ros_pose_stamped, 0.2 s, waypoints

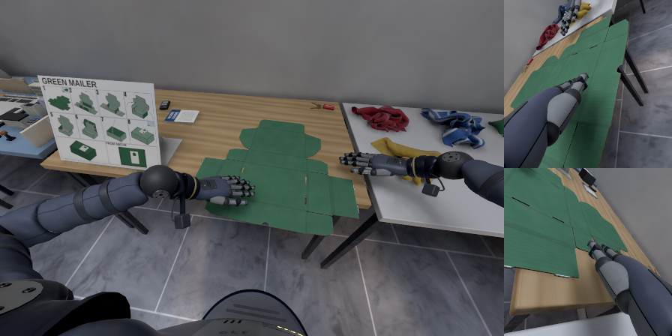R 571 -325 789, 12 19 -98, 51 83 22, 29, tips 55 104 74, 27 144 97, 5 151 105, -18 145 97, -40 122 87. L 391 134 799, 5 -8 -100, -56 82 -10, 28, tips 55 -104 74, 26 -141 100, 4 -153 104, -18 -145 98, -40 -123 85. Base. Head 8 49. Camera 127 12 1300, 65 9 -75, 14 -99 0
right_pose: {position: {x: 0.5709, y: -0.3250, z: 0.7885}, orientation: {x: 0.269, y: 0.957, z: 0.107, w: 0.031}}
right_gripper: {position: 0.0285}
right_thumb: {thumb_x: 0.0551, thumb_y: 0.1038, thumb_z: 0.0742}
right_index: {index_x: 0.0268, index_y: 0.1438, index_z: 0.0969}
right_middle: {middle_x: 0.0046, middle_y: 0.1509, middle_z: 0.1048}
right_ring: {ring_x: -0.0177, ring_y: 0.1445, ring_z: 0.0971}
right_little: {little_x: -0.0398, little_y: 0.1216, little_z: 0.0871}
left_pose: {position: {x: 0.3910, y: 0.1345, z: 0.7993}, orientation: {x: -0.294, y: 0.955, z: -0.046, w: 0.013}}
left_gripper: {position: 0.0280}
left_thumb: {thumb_x: 0.0551, thumb_y: -0.1036, thumb_z: 0.0742}
left_index: {index_x: 0.0261, index_y: -0.1408, index_z: 0.1004}
left_middle: {middle_x: 0.0040, middle_y: -0.1525, middle_z: 0.1036}
left_ring: {ring_x: -0.0177, ring_y: -0.1445, ring_z: 0.0979}
left_little: {little_x: -0.0398, little_y: -0.1233, little_z: 0.0851}
base: {forward: 0.0000, left: 0.0000, turn_left: 0.000}
head: {pan: 0.141, tilt: 0.851}

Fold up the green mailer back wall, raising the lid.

right_pose: {position: {x: 0.6492, y: -0.3115, z: 0.7578}, orientation: {x: 0.313, y: 0.930, z: 0.184, w: 0.063}}
right_gripper: {position: 0.0293}
right_thumb: {thumb_x: 0.0556, thumb_y: 0.1039, thumb_z: 0.0736}
right_index: {index_x: 0.0268, index_y: 0.1438, index_z: 0.0970}
right_middle: {middle_x: 0.0046, middle_y: 0.1537, middle_z: 0.1019}
right_little: {little_x: -0.0405, little_y: 0.1234, little_z: 0.0844}
left_pose: {position: {x: 0.3545, y: 0.0883, z: 0.7715}, orientation: {x: -0.247, y: 0.966, z: -0.075, w: 0.019}}
left_gripper: {position: 0.0287}
left_thumb: {thumb_x: 0.0546, thumb_y: -0.1040, thumb_z: 0.0743}
left_index: {index_x: 0.0263, index_y: -0.1437, index_z: 0.0966}
left_middle: {middle_x: 0.0041, middle_y: -0.1543, middle_z: 0.1018}
left_ring: {ring_x: -0.0178, ring_y: -0.1445, ring_z: 0.0979}
left_little: {little_x: -0.0407, little_y: -0.1249, little_z: 0.0826}
base: {forward: 0.0004, left: 0.0000, turn_left: 0.000}
head: {pan: 0.138, tilt: 0.851}
